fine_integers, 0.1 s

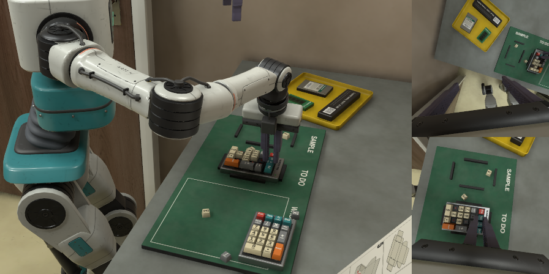R 508 -221 859, 12 23 -97, 89 -45 0, 14. L 480 180 1100, 0 0 -100, 0 -100 0, 128. Base. Camera 182 -1251 1580, 13 84 -53, 99 -15 1
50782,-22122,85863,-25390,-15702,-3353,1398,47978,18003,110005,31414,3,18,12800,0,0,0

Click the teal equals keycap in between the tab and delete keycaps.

50781,-22122,85163,-25389,-15703,-3364,788,47971,18010,110003,31413,5,16,12800,10,6,3
